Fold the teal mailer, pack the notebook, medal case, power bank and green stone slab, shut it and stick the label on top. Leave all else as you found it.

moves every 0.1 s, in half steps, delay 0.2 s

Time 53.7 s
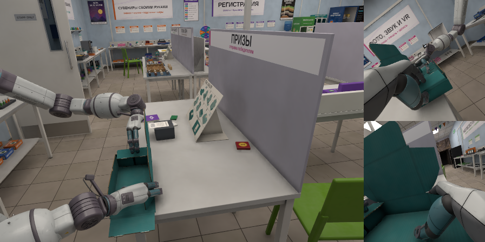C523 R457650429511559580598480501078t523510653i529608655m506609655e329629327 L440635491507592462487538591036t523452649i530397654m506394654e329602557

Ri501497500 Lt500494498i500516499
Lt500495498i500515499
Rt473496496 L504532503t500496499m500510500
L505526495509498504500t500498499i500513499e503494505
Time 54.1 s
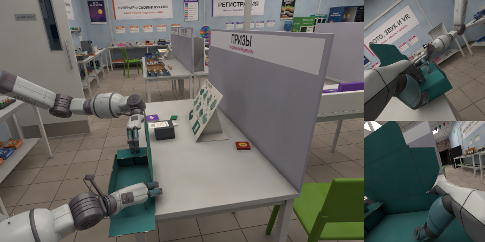C523 R457650429511558580598480501079t523509652i530608654m506609655e328630327 L440635491507592462487538591036t523451649i530397654m506394654e329602557

Rt472497495 L506520489507500504500t500499500m500509500
Rt472497495 L507512485506500503500i500511500
L508506479504500503500t500498500i500509500
Rt472499495 L507504475t500498500i500506500
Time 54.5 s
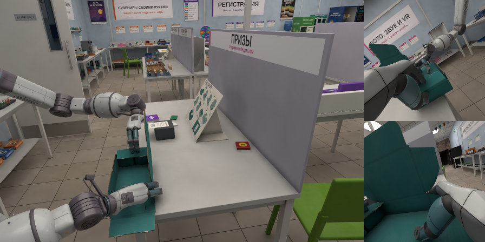C523 R457650429511559580598480501079t523509652i530608654m506609655e328630327 L440634490506592462487538591035t523455650i530401654m506398654e330602558

L507502473502500500500t500500501
Rt471501496 L508502471500500500500t499504502i500499500
Rt472502496i500499500 L508504469502500500500t499502501i500499500
Rt473501496 L507506465516500503500t500501500
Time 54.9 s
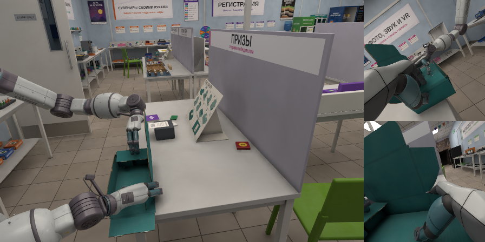C523 R457650429511558580598481501079t523508652i530607654m506609655e328630327 L441634486506593463486538592031t522456651i530406655m506402654e330602557

L505512464527500505500t500516500i500504500m500506501
Ri501498501 L503526472t500516500
Rt474500497 L503528484t500512499
Lm500501501
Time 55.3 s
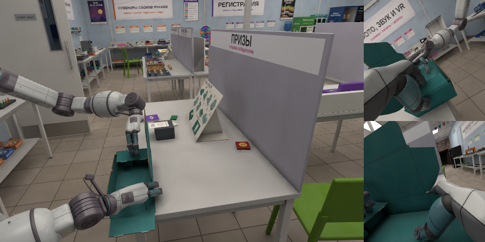C523 R457650429511558580598481501079t523509652i530608654m506609655e328630327 L441634481505597475486526596049t521477653i530408655m506408654e335600556

Rt473500496 Lt500499500
R506506503500500500500t472500496 L506504501500500502500t500495501
L506504501t500494501
Lt500496500
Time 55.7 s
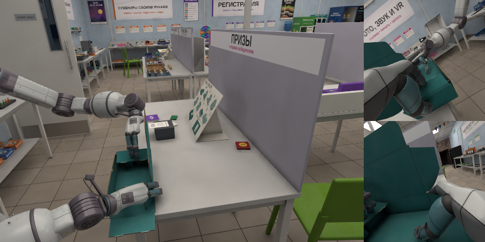C523 R457650429511559580598481501078t523510653i530609655m506609655e328629327 L441634480506596473486527595051t521480653i530409655m505408653e334600556

R500514500t480500497 Lm500501501
Rt481500497i501499500 L500506500502500500500m500502501
R500520500t483500497 L500514500t500498500
R497536504492498486500t484500497 L496530499502500502500m500503500
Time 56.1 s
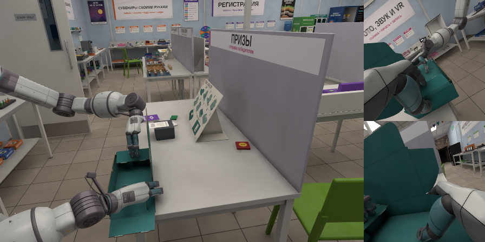C523 R458648430509557581599484500078t515509653i529607655m506609655e329630328 L442633481505596473486527595048t521476653i530409655m506407655e334600556

R497544504489498484500t485499497i501500499 L494544499509500506500t500498500m500503499
R497544506t485499497 L492552498533500509500
Rt482498498i501500500 L498546498553502510500t500501500m501503499
L502542500565502513500t500501500
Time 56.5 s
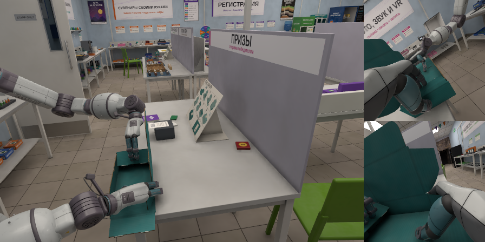C523 R457649429510559580598481502077t522510653i530607654m506609655e329629326 L440639480503598482485519597046t522475653i530409655m506408655e335600555

L501548506561500512500
R500538508t480496497 L500546512539498510500
Rt479495497i500498500 L501534515m500506500
Lm500501500
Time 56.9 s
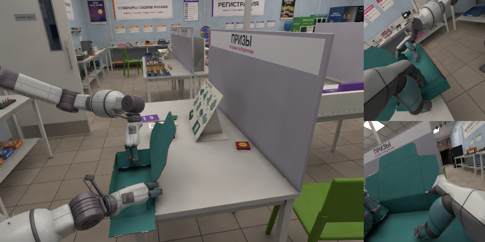C523 R457650428510560580598481502078t524511653i531609654m506609655e329629326 L440645481498599517485483597046t522475653i530409655m506410654e344594553

Rt479495497i499498500 L506498501502500500500
Lm499500500
Rt479494498 L504504501
Rt479494498
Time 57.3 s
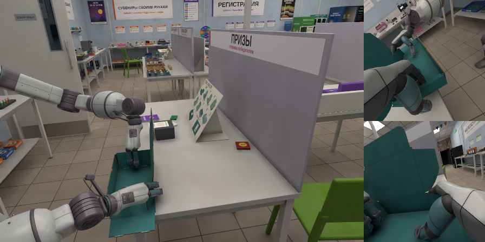C523 R457650429510560580598480502078t523510653i530608654m506609655e329629326 L440645482497598519485481597046t522475653i530409655m506410655e345594553

Lt500496500i500504500m500499500
Lt500489501i501506501
Ri500499501 Lt503476495i500499500
Rt479493498 Lt504473492m500507501
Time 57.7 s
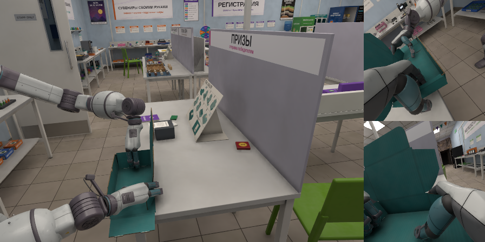C523 R458649429510560580598480502078t523510653i530608654m506609655e329629326 L440645482497598519485481597043t522473653i530410655m506409655e345594553

Rt479493497 Lt505474490i500508500m500513495
Rt479492497i499498500 Lt504475488i501508501m501513495
Lt504475487m501513495
Lt503476486m501513494
